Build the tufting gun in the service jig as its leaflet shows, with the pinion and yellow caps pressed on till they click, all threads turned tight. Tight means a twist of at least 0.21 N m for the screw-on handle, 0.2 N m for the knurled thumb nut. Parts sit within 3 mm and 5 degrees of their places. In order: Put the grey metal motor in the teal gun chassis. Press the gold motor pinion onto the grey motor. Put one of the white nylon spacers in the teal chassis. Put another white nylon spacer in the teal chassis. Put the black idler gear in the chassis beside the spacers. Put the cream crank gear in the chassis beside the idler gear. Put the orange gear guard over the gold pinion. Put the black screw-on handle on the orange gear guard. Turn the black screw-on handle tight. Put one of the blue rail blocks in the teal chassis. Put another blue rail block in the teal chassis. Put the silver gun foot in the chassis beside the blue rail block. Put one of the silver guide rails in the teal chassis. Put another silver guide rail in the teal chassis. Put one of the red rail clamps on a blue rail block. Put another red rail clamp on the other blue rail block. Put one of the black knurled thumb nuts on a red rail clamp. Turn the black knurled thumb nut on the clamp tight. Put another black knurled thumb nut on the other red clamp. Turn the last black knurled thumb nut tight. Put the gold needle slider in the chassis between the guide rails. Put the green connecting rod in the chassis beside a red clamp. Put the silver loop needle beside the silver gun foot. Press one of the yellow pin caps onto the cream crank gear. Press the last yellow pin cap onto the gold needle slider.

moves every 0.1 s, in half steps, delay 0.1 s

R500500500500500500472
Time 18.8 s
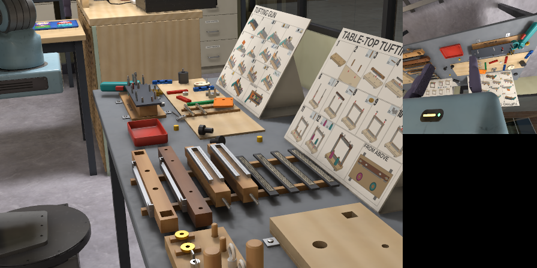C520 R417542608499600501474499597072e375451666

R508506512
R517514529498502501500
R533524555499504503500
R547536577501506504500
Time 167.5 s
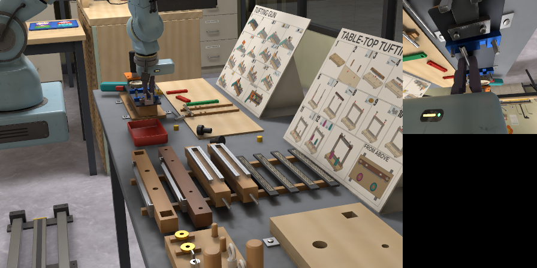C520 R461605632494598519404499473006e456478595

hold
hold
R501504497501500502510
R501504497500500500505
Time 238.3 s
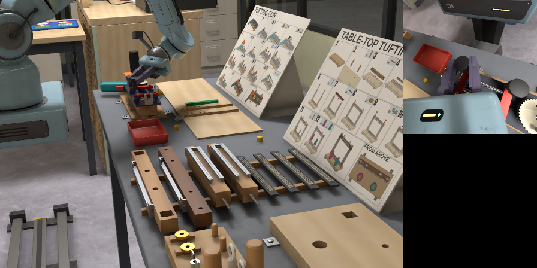C520 R451592622435538434429500570025e454500630

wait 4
R503502501498500501500
R503506501497500502500
R501508502
R500510500
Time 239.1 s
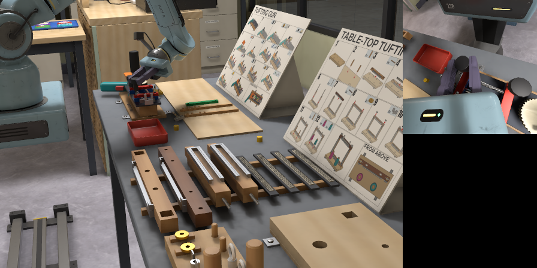C520 R452592622435537434429501570025e455502630

R500512500
R500516500
R500512500
R500512500
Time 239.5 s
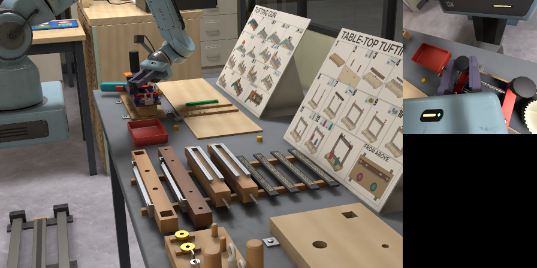C520 R452594622435537434429501570025e455504631

R500500500
hold
hold
hold
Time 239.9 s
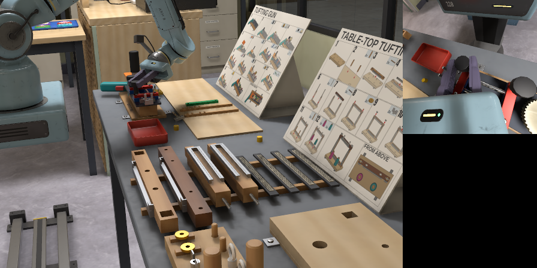C520 R452594622435537434429501570025e455504631

hold
hold
R500500500501500502510
R500500500501500502508
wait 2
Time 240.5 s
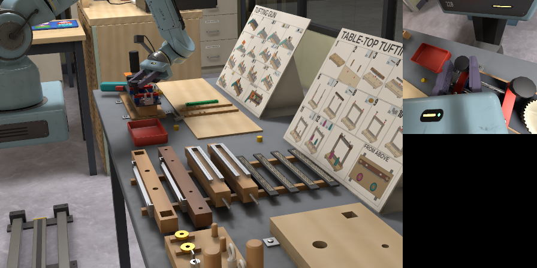C520 R452594622435537434429501570033e455504631

R499500498507492495500
R497500495520466484500
R494498492535440474500
R496498491545432474500
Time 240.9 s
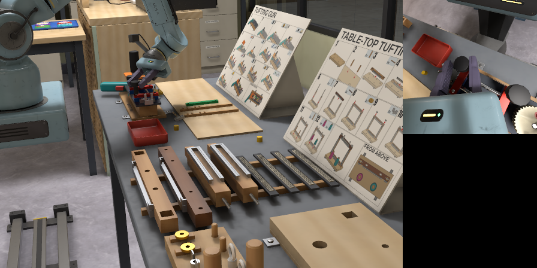C520 R451594622450548428418500557033e452499632

R499498491549430479500
R502498492550430485500
R503498493552430491500
R505500494552432498500
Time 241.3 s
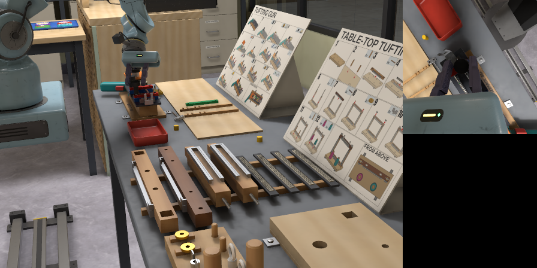C520 R451594619495578438400499508033e438480627

R507500495552432506500
R506500498551430514500
R504498499546434517500
R504498499537446519500e517478433
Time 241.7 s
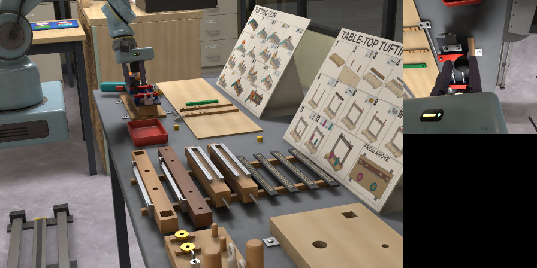C520 R452594618511596474410499457033e432468614

R504498499530456519500e529490436
R504500499525462519500
R503500498516474513500e534502443
hold
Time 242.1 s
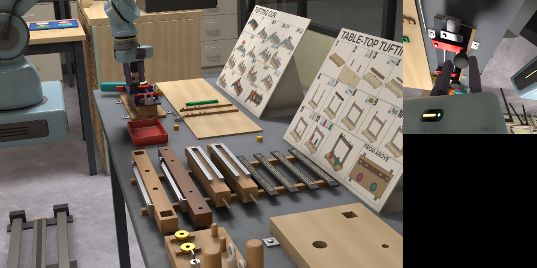C520 R452594618502600498429500430033e439465599

R499500503501498502500
hold
hold
hold
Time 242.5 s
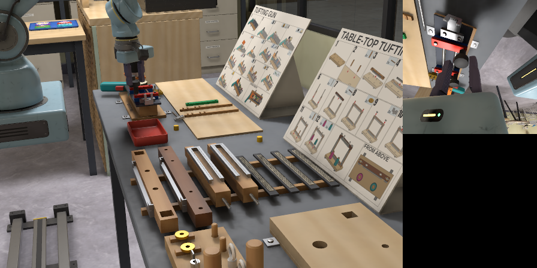C520 R452594618501600499430500428033e440465596

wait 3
R504502502501500502485
R505502504
hold
R501500502500508500500
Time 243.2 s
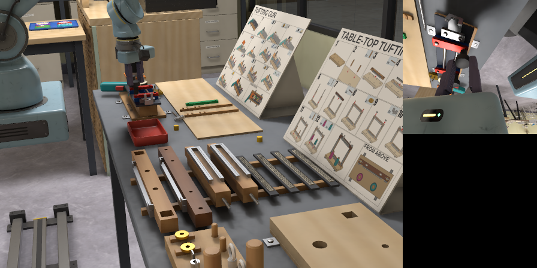C520 R453594619500600500430500428025e441466595

R497500507501550502500
R495500511501594502500
R496500512500614500490
R498500516500618500500
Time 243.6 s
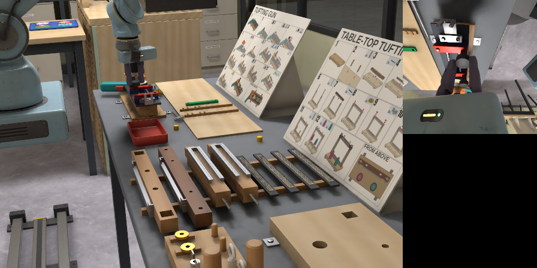C520 R452594620499600500409499458025e440465598

R503500515501620502500
R505500514501618502500
R507500514501620502500
R511500512501622502500
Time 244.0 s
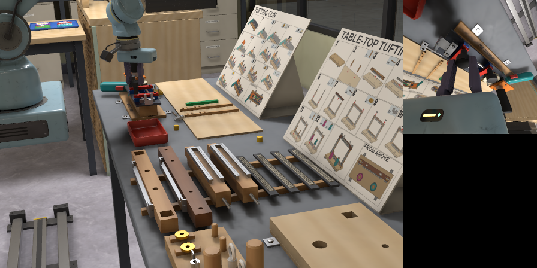C520 R452594622500600500410500543024e435465604

R514500510503620501500
R514500507503618501500
R515502504503618501500
R516502502503618501500
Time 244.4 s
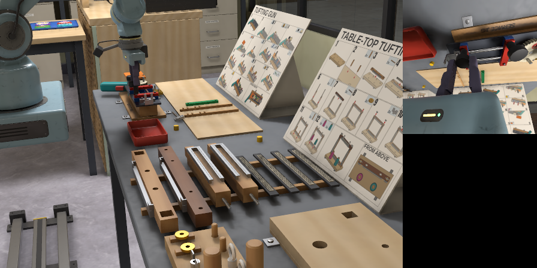C520 R454594624500600500479500598024e432466610

R515502497503620501500
R515502494503620501500
R512502492502620499500
R509502489502620499500
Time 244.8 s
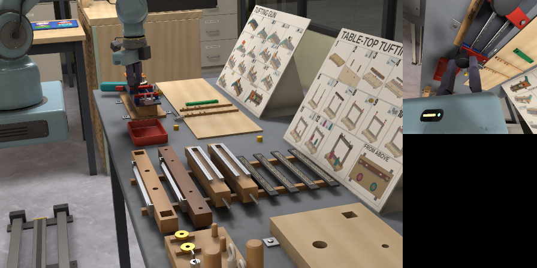C520 R457594624500600500562501578024e429467616

R507502488502618499500
R505502487502620499500
R500502486502620499500
R498502487499620498500
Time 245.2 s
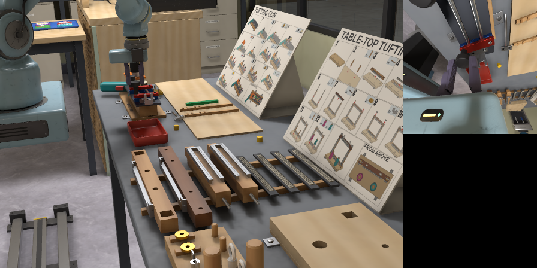C520 R458594621500600500600500500024e425469622

R494502487500618500500
R492502488500620500500
R490502492500618500500
R488502493500618500500
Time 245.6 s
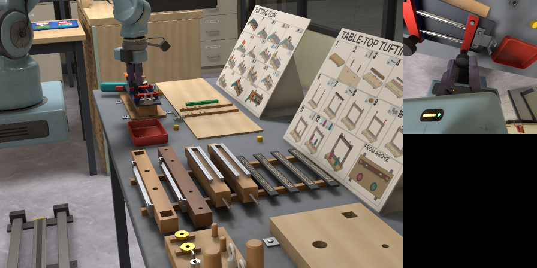C520 R457594619500600500561500421024e419472631

R486502497498618501500
R487502499501610502500
R491502501500570500500
R496502501500524500500
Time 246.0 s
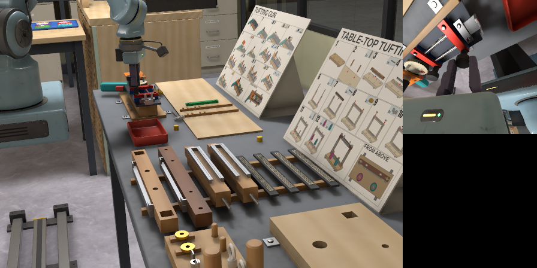C520 R454594618500600500479500402024e412477640

hold
hold
R499502498500498500510
R499502496500492500507
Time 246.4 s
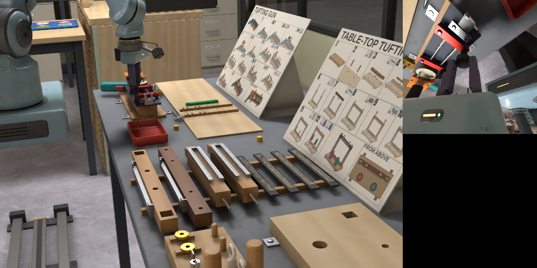C520 R454594618500600500469500405024e410478642

R505502497500452500500
R511500498500408500500
R514500500500388500500
R515500504500384500500
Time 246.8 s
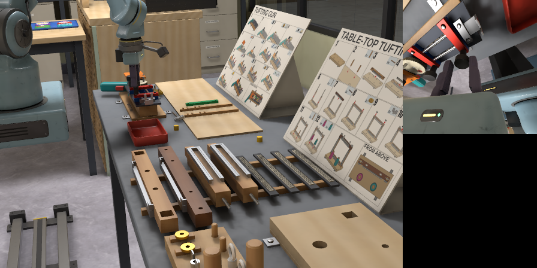C520 R455595618500600499504499400032e414476638

R514500507499382498500
R512498511499382498500
R509498513500382500500
R506500515500382500500
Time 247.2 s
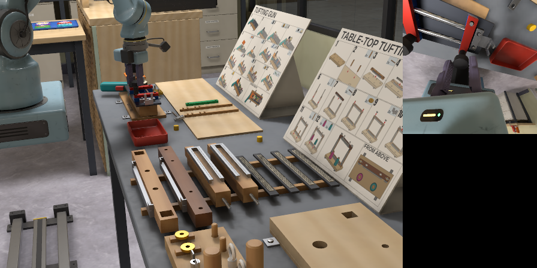C520 R458595619501600499580499440032e421471629

R503500515500384500500
R498500516499382498500
R496500515499380498500
R492500513500382500500
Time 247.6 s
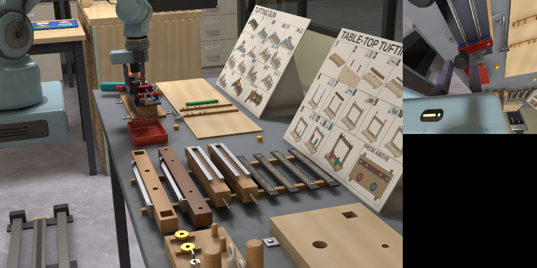C520 R459595622501600500597499526032e426468621

R490500510498384501500
R488500508497382499500
R486500507499382498500
R485500503500382500500
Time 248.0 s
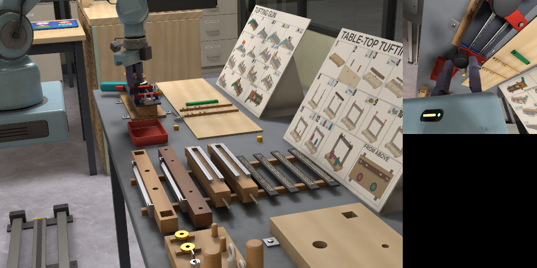C520 R457595624500600500550500586032e430467615

R484500498500382500500
R485500496500384500500
R487500492499384498500
R488500489499382498500
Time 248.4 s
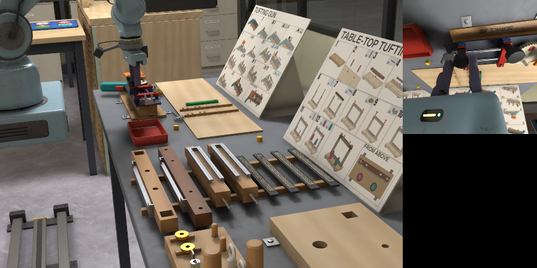C520 R453595625499600501453499588032e433466609

R491500487500382500500
R495500486500388500486
R500500490499428498500
R502500496499480498500
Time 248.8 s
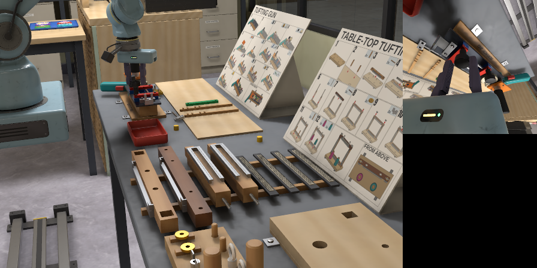C520 R451595622499600500402499519029e436465603

R503500505500542500500
R504500509501592502500
R508500512501616502500
R510500510501620502490
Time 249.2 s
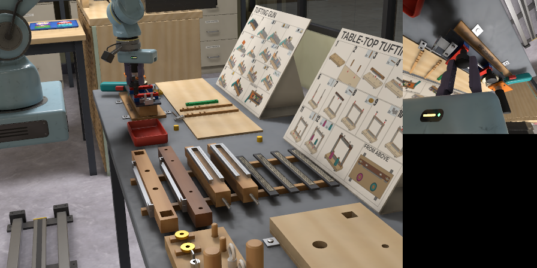C520 R452595623499600500409499541025e436465605

R510500508501620502500
R513500505501620502500
R514500503501618502500
R513500501503616501500
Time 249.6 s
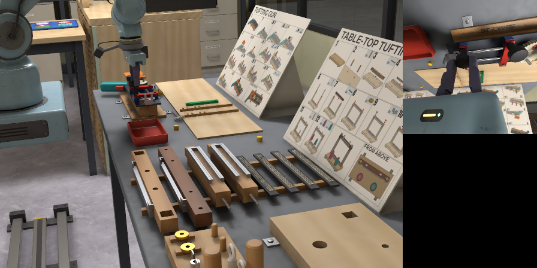C520 R454595624500600500477500597025e432466610

R512500497503618501500
R511500495503618501500
R510500493503618501500
R508500490502618499500
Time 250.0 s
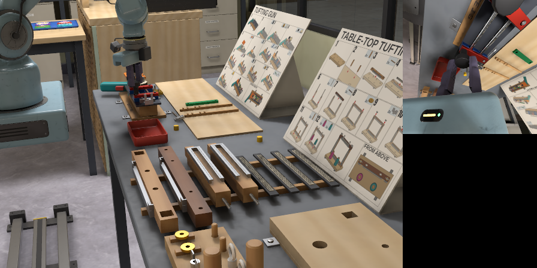C520 R457595624500600500561500579025e429467616

R505500489502618499500
R504500488500618500500
R501500487500618500500
R498500489502616499500
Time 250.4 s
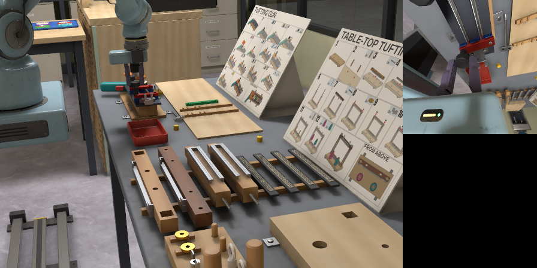C520 R458595621500600499600500501025e425469623

R495500489502618499500
R493502490500618500500
R491502494500618500500
R489502495500618500500
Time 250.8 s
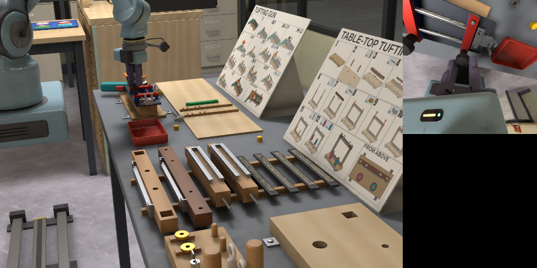C520 R457595619500600499564499423025e419473632

R489502498501618502500
R488502501501614502500
R494502502500572500500
R498502501500526500500
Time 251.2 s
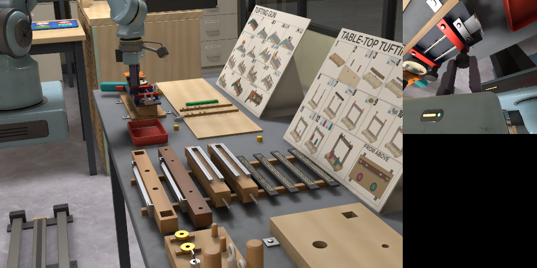C520 R454595618499600499480499402025e411478642

hold
hold
R501502497500498500510
R499502496500490500507
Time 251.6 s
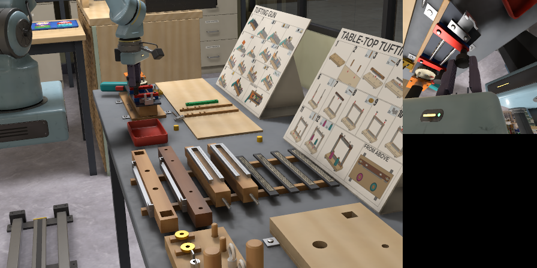C520 R454595618499600499468499405024e410479643

R504502495500452500500
R511500498500410500500
R516498499499388498500
R516498502501382497500
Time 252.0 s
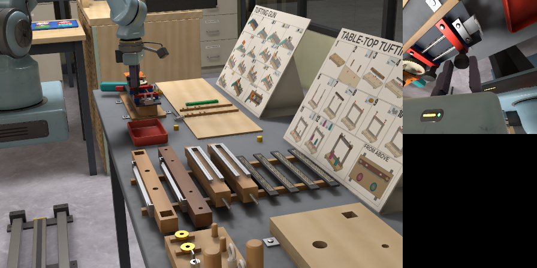C520 R455595618499600499503499400032e414477639

R513500508500380500500
R512500511500382500500
R509500513500382500500
R506498513500380500500
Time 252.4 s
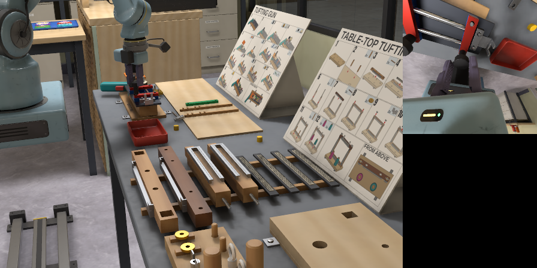C520 R458595619501600499580499440032e421472630

R503500515500382500500
R500500517500382500500
R496500515499382498500
R492500513499382498500
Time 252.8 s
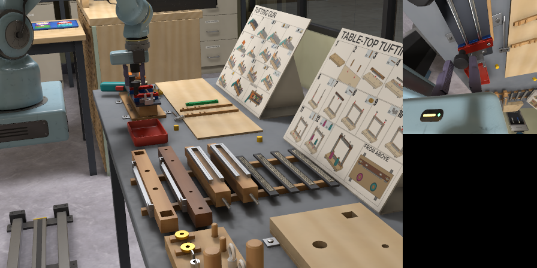C520 R459595622501600500599499515032e426469621

R488500511500384500500
R487500509498382501500
R486500505499382498500
R485500503499382498500
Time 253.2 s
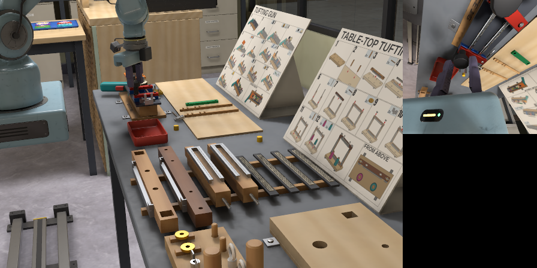C520 R457595624500600501550499586032e430467615

R486500500499384498500
R485500496500384500500
R487500492500384500500
R489500488499384498500
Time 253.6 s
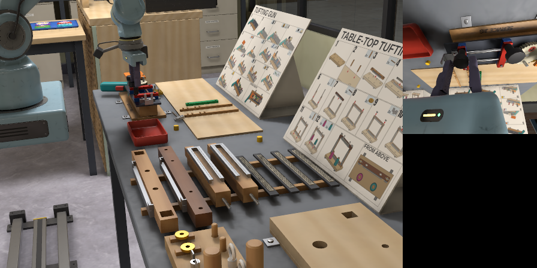C520 R453595625500600501453499588032e433466609

R490500490499382498500
R494500487499388498486
R499500488500428500500
R504498495500480500500
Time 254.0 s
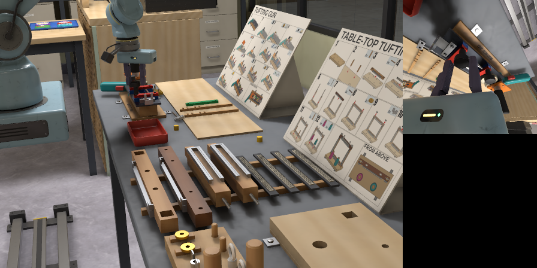C520 R451595622500600500402500520031e436465604

R503500505500542500500
R504500509500592500500
R508500512501614502500
R510500510501620502490
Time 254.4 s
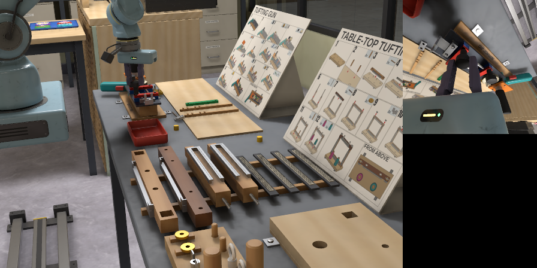C520 R452595623500600500409500541025e435466605

R510500508501620502500
R513500505501618502500
R514500503501616502500
R514500500503616501500
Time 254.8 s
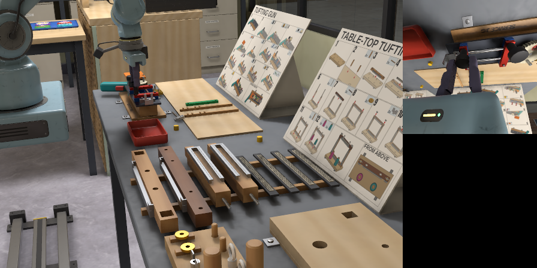C520 R454595624500600500476500597024e432466611

R512500497503618501500
R513500494503618501500
R510500490503618501500
R508500490503618501500
